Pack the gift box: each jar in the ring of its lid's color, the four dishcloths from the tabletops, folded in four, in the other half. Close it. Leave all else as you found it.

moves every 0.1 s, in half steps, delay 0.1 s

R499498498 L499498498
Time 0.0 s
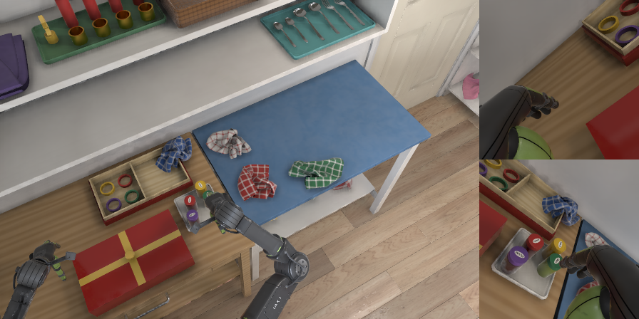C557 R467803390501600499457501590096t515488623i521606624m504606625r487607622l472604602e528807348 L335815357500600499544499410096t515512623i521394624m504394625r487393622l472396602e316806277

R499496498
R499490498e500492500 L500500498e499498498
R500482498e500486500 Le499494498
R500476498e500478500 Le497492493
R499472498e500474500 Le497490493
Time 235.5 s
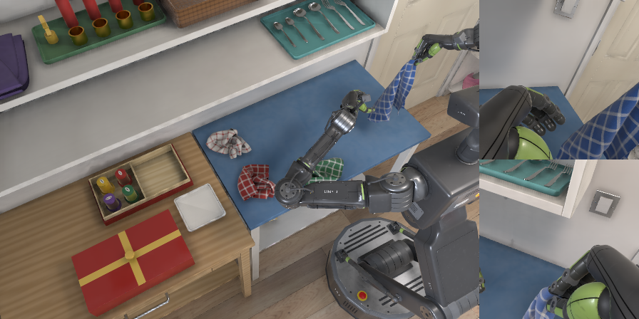C557 R644746509460591489452489587000t516542625i522553626m504547626r488547622l472549609e729759513 L605781489581552529532502405045t515484624i521423625m504423625r488423621l472420609e529780398

R490464489512500482500e479432491 L488538483506502473500
R494470492512500484500e486440489 L489532485505500477500
R496474493511502486500e488450489 L493528488505500481500
R496478493511502490500e488460489 L496524491504500482500
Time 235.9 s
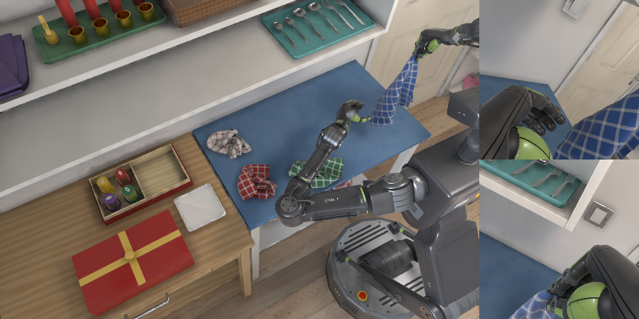C557 R643739508473596498451488587000t516542625i522553626m504547626r488547622l472549609e724744512 L603788486589535530532501405045t515484624i521423625m504423625r488423621l472420609e529783385

R497484493508500492500e492470490 L496518491503500486500
R499488496505500495500e498476491 L497512493502500492500
R501492496 L499504496501500496500
R502494499500500500500
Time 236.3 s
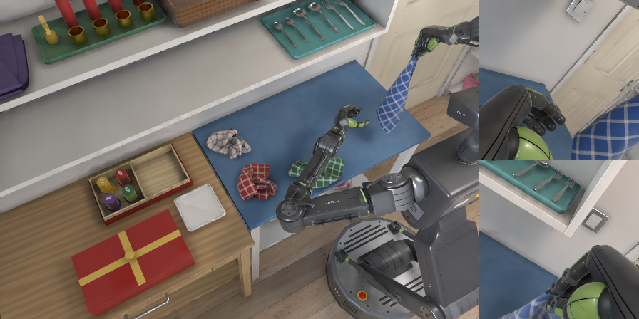C557 R642737507478598503451486586000t516542625i522553626m504547626r488547622l472549609e722737510 L602791485591527530532500405045t515484624i521423625m504423625r488423621l472420609e529784381

hold
hold
L502498499
hold
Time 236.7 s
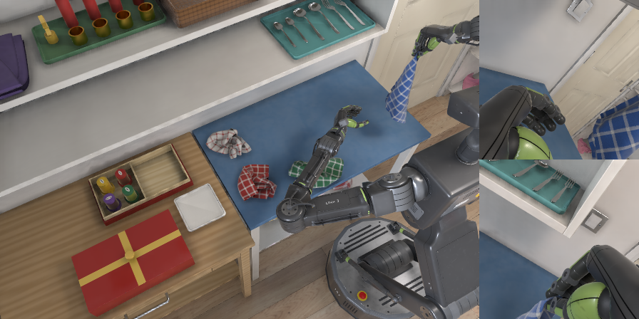C557 R642736507478598503451486586000t516542625i522553626m504547626r488547622l472549609e722736510 L602792485592526530532500405045t515484624i521423625m504423625r488423621l472420609e529784381

R502500499
R504500499
hold
hold
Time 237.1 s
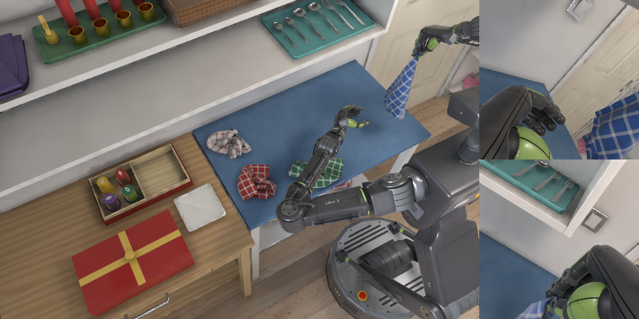C557 R642736507478598503451486586000t516542625i522553626m504547626r488547622l472549609e722736510 L602792485592526530531500405045t515484624i521423625m504423625r488423621l472420609e529784381

hold
hold
hold
hold
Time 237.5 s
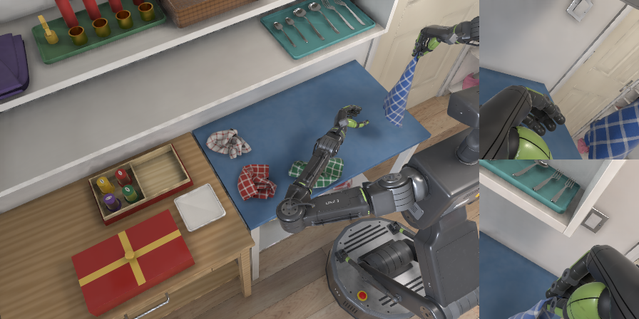C557 R642736507478598503451486586000t516542625i522553626m504547626r488547622l472549609e722736510 L602792485592526530531500405045t515484624i521423625m504423625r488423621l472420609e529784381

hold
hold
hold
hold
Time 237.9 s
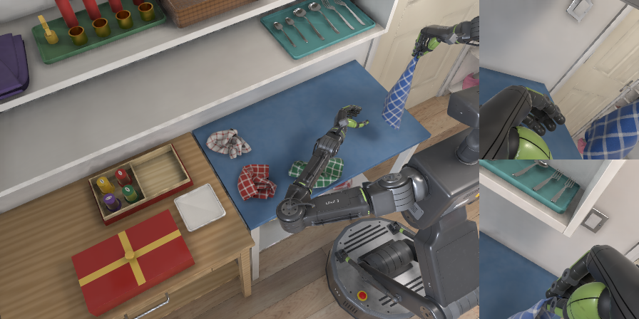C557 R642736507478598503451486586000t516542625i522553626m504547626r488547622l472549609e722736510 L602792485592526530531500405045t515484624i521423625m504423625r488423621l472420609e529784381

hold
hold
hold
hold
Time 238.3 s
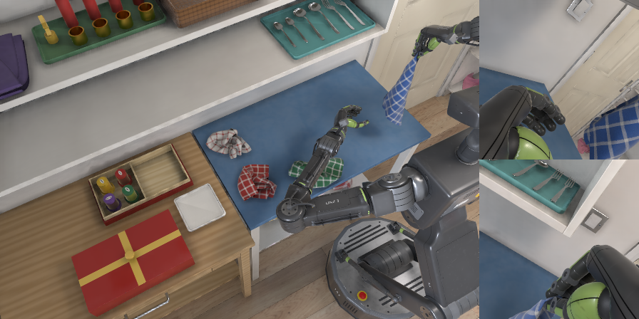C557 R642736507478598503451486586000t516542625i522553626m504547626r488547622l472549609e722736510 L602792485592526530531500405045t515484624i521423625m504423625r488423621l472420609e529784381

hold
hold
hold
hold
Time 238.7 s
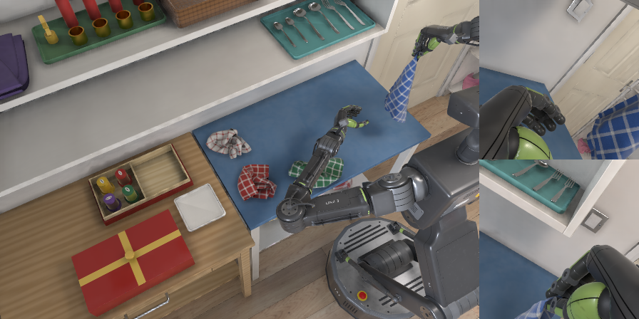C557 R642736507478598503451486586000t516542625i522553626m504547626r488547622l472549609e722736510 L602792485592526530532500405045t515484624i521423625m504423625r488423621l472420609e529784381

hold
hold
hold
hold
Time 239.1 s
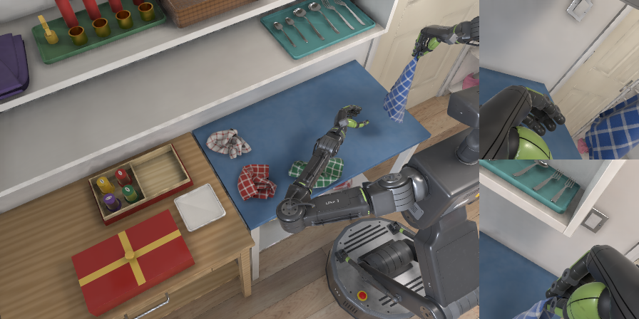C557 R642736507478598503451486586000t516542625i522553626m504547626r488547622l472549609e722736510 L602792485592526530531500405045t515484624i521423625m504423625r488423621l472420609e529784381

hold
L502498499
hold
hold
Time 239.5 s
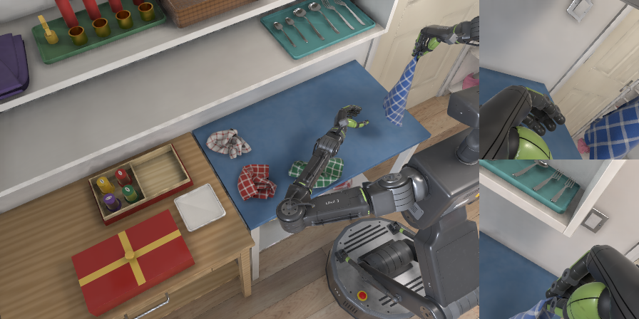C557 R642736507478598503451486586000t516542625i522553626m504547626r488547622l472549609e722736510 L602792485592526530531500405045t515484624i521423625m504423625r488423621l472420609e529784381

hold
hold
hold
hold
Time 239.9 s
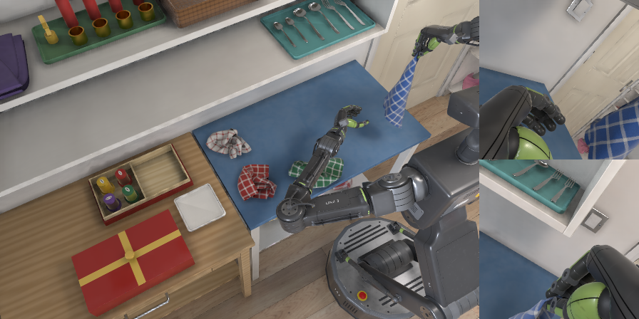C557 R642736507478598503451486586000t516542625i522553626m504547626r488547622l472549609e722736510 L602792485592526530531500405045t515484624i521423625m504423625r488423621l472420609e529784381

hold
hold
hold
hold
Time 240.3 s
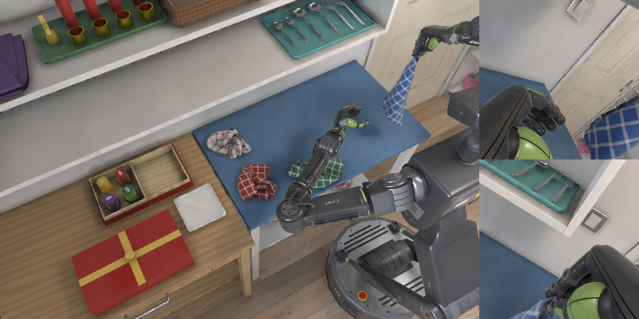C557 R642736507478598503451486586000t516542625i522553626m504547626r488547622l472549609e722736510 L602792485592526530531500405045t515484624i521423625m504423625r488423621l472420609e529784381

hold
hold
hold
hold
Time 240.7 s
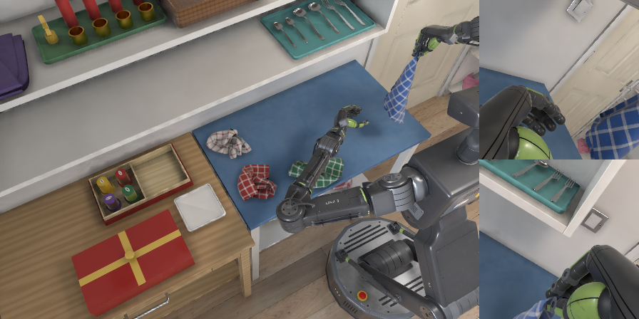C557 R642736507478598503451486586000t516542625i522553626m504547626r488547622l472549609e722736510 L602792485592526530531500405045t515484624i521423625m504423625r488423621l472420609e529784381

hold
R502498499500506500500
R503498497501512502500e506484491
R501498496501518504500e510472484
R503498497501524504500e510468482
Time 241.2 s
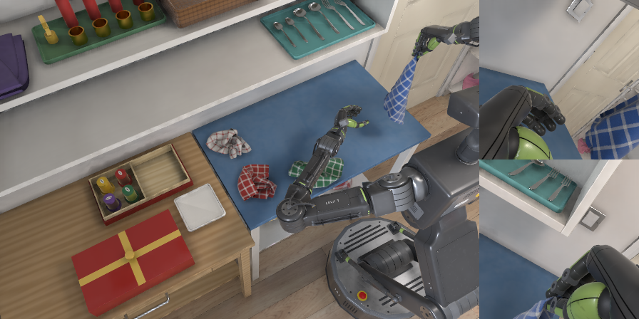C557 R642737507478597504455486588000t516542625i522553626m504547626r488547622l472549609e723735509 L602792485592526530531500405045t515484624i521423625m504423625r488423621l472420609e529784381

R502498499501528504500m500495497e506464481
R502498499501528504500e503462478
R500498498501528504500e501462478
R503498497501528504500e499464477
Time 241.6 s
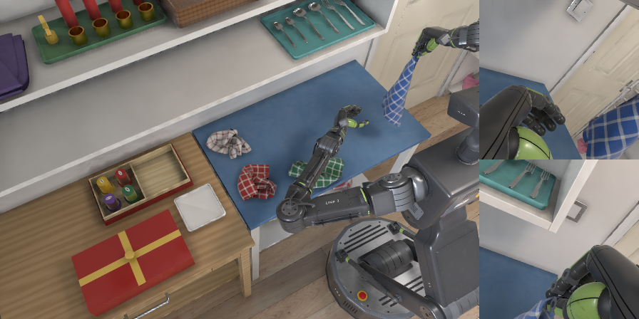C557 R642736507476597509473484595000t516542625i522553626m504547626r488547622l472549609e724727505 L602792485592526530531500405045t515484624i521423625m504423625r488423621l472420609e529784381

R503498497501528506500e498462475
R503498497501528506500e496462474
R500498498501528504500e494462474
R500498498501528504500e490462471
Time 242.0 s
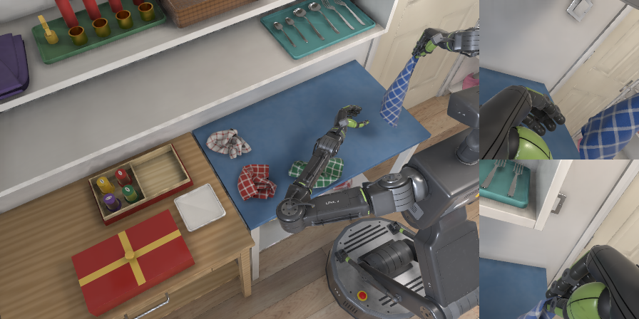C557 R642736507474595515495483598000t516542625i522553626m503547626r488547622l472549609e724719500 L602792485592526530531500405045t515484624i521423625m504423625r488423621l472420609e529784381

R502498499501528504500e491462469
R503498497501530504500e487462468
R503498497501530504500e485462468
R500500498501528504500e485464466
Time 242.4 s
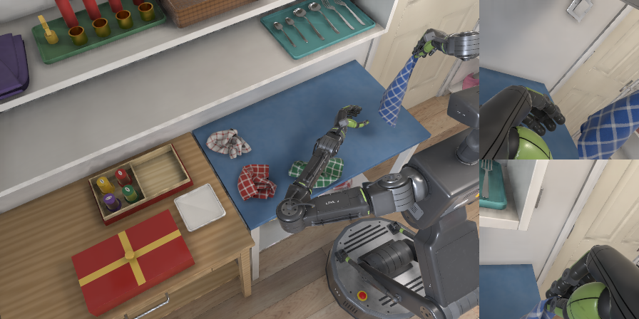C557 R642736507475595521516482597000t516542625i522553626m503547626r488547622l472549609e722711493 L602792485592526530531500405045t515484624i521423625m504423625r488423621l472420609e529784381

R500498498501528506500e483466467
R502498499501528506500
R502498499501528504500e478474472
R502500499501528504500e478470464
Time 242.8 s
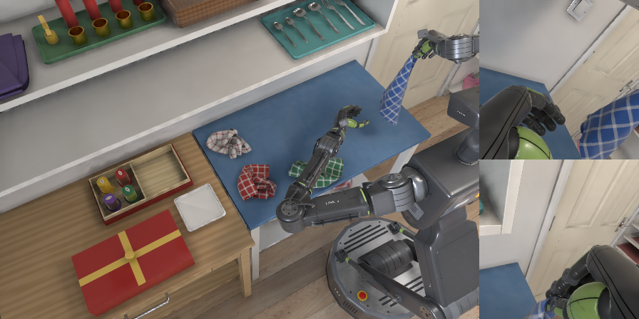C557 R642736507477593527537483591000t516542625i522553626m503547626r488547622l472549609e718705487 L602792485592526530531500405045t515484624i521423625m504423625r488423621l472420609e529784381

R500498498501530504500
R502498499501530506500
R502500499501528506500
R502500500501528504500e475482476
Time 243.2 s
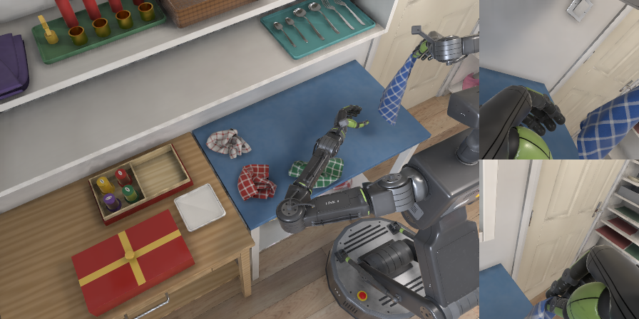C557 R642736507480592532557484581000t516542625i522553626m503547626r488547622l472549609e712700481 L602792485592526530531500405045t515484624i521423625m504423625r488423621l472420609e529784381

R502498499501528504500e472476463
R500496498501528504500
R502498499501528506500
R502500500501528506500
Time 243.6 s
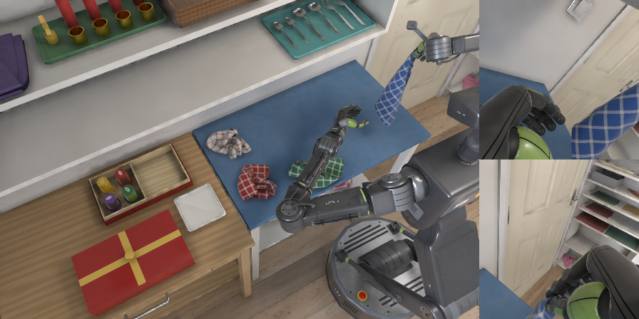C557 R641736507484592537573486567000t516542625i522553626m504546626r488547622l472549609e706696476 L602792485592526530531500405045t515484624i521423625m504423625r488423621l472420609e529784381

R502500500501528504500
R502498500501528504500
R502498499501526504500e474496488
R502500499501524504500e476492480
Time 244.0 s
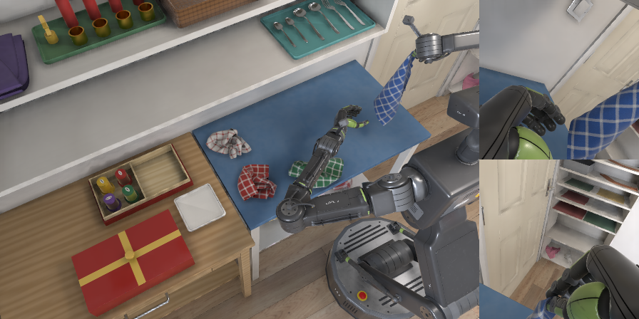C557 R641736508488591540586489550000t516542625i522553626m504546625r488547622l472549609e700696475 L602792485592526530531500405045t515484624i521423625m504423625r488423621l472420609e529784381

R502498499501522504500
R502498499501518504500e483494484
R502498500500512502500
R504498499500508502500
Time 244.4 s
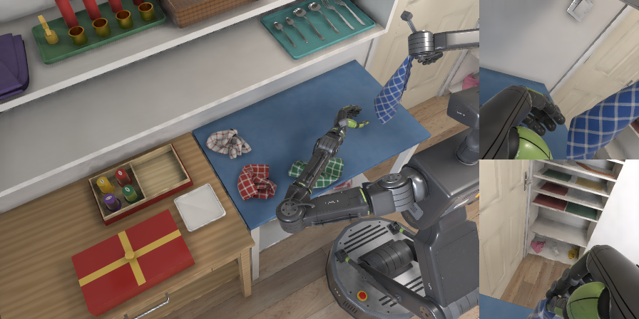C557 R641736508492590543593491536000t516542625i522553626m504546625r488547622l472549609e696694471 L602792485592526530531500405045t515484624i521423625m504423625r488423621l472420609e529784381

hold
hold
hold
hold
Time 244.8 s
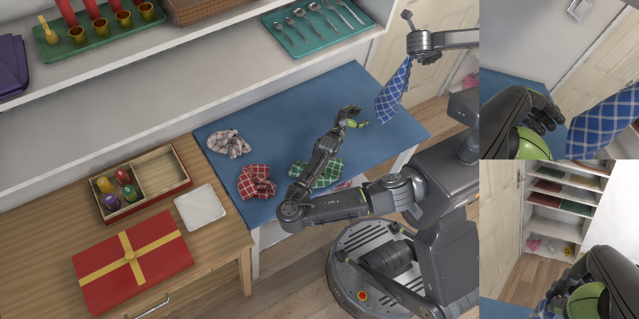C557 R641736508493590543594492532000t516542625i522553626m504546625r488547622l472549609e695694471 L602792485592526530531500405045t515484624i521423625m504423625r488423621l472420609e529784381

hold
hold
hold
hold
R502498499500494500500
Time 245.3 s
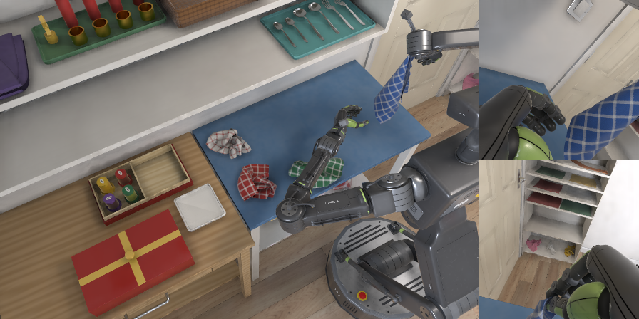C557 R641736508493590543594492532000t516542625i522553626m504546625r488547622l472549609e695694471 L602792485592526530531500405045t515484624i521423625m504423625r488423621l472420609e529784381

R502498499500488498500
R502498499499480496500e515496495
R504498499497472495500
R504496499497468495500
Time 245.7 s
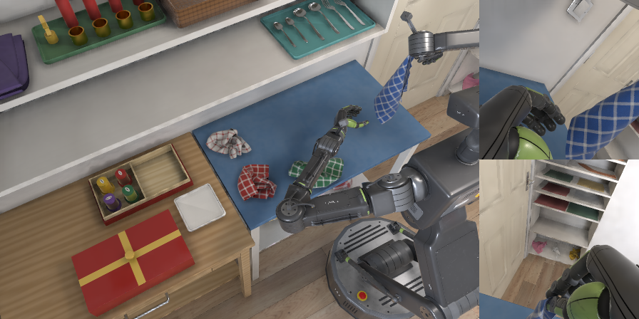C557 R641737508492590542592491538000t516542625i522553626m504546625r488547622l472549609e697694471 L602792485592526530531500405045t515484624i521423625m504423625r488423621l472420609e529784381

R502496499499468494500
R502498499499468494500
R502498499497468495500
R502498499497468495500
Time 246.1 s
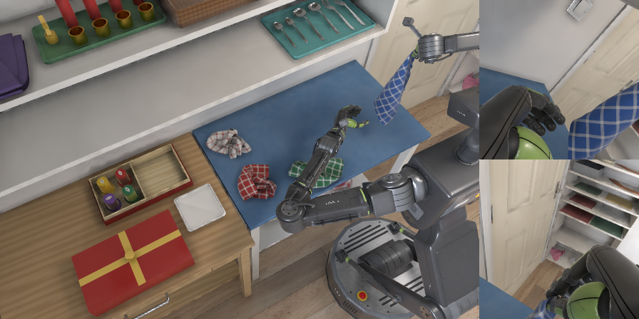C557 R641736507486592538578487561000t516543625i522553626m504546625r488547622l472549609e703694472 L602792485592526530531500405045t515484624i521423625m504423625r488423621l472420609e529784381

R502498500499468496500
R502498500499470494500
R502498499497470493500
R500498498497468495500e531508507
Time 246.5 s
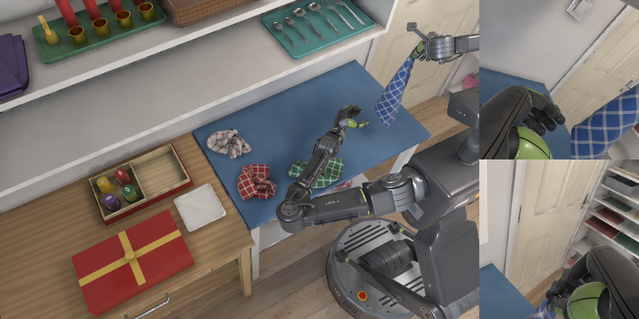C557 R640736507482593532561485578000t516543625i522553626m503547625r488547622l472549609e710696475 L602792485592526530531500405045t515484624i521423625m504423625r488423621l472420609e529784381

R502498500497468495500
R504498501499468494500
R502498499499468494500
R500498500497468495500
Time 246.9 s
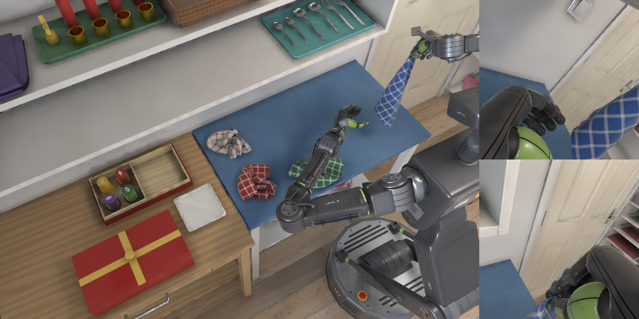C557 R640736507479594526540484590000t515543625i522553626m503547626r488547622l472549609e716698478 L602792485592526530531500405045t515484624i521423625m504423625r488423621l472420609e529784381

R502498500497468495500
R502498500497468495500
R500498498497468495500
R500498498499468494500
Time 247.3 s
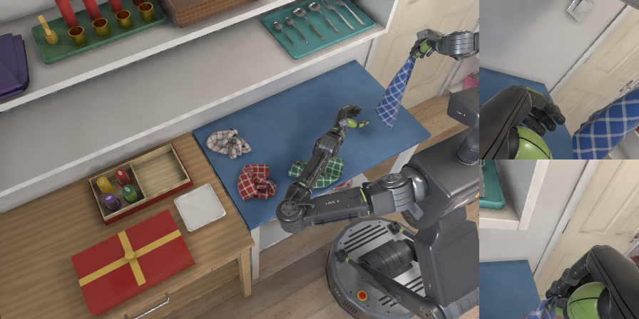C557 R640736507478595520520485597000t515543625i522553626m503547626r488547622l472549609e722702482 L602792485592526530532500405045t515484624i521423625m504423625r488423621l472420609e529784381

R502498500499468494500
R502498500499468496500e526518512
R500498500501468496500
R500496498503468497500
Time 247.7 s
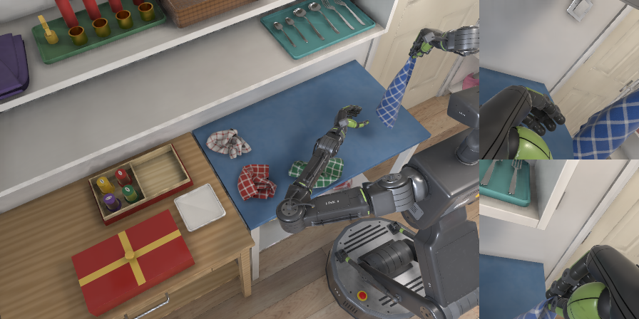C557 R639737507478597512493486599000t515543625i522553626m503547626r488547622l472549609e727706485 L602792485592526530532500405045t515484624i521423625m504423625r488423621l472420609e529784381

R500498498503468497500
R500498498503468497500
R500498498503468497500
R502498499503468497500
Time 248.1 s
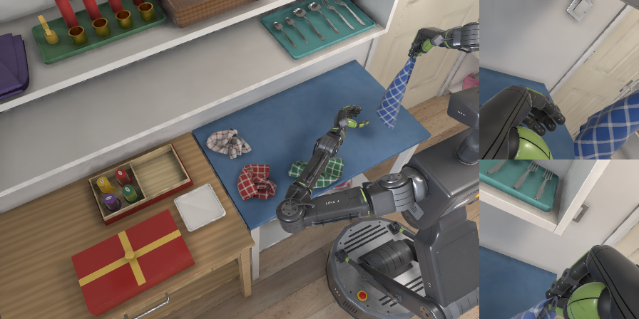C557 R639736507479597509469484594000t514543625i522553626m503548626r488547622l472549609e732711488 L602792485592526530532500405045t515484624i521423625m504423625r488423621l472420609e529784381

R500498498503468497500
R500498498503468497500
R500498498503468497500e514518509
R500498498503468497500
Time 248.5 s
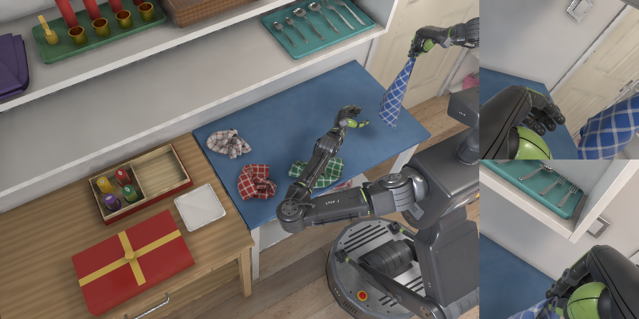C557 R639736507480598506447483583000t514543625i522552626m503548626r488547622l472549609e735716492 L602792485592526530532500405045t515484624i521423625m504423625r488423621l472420609e529784381

R500498498503468497500
R500498498503468497500
R500498500503468497500
R500498500503468497500
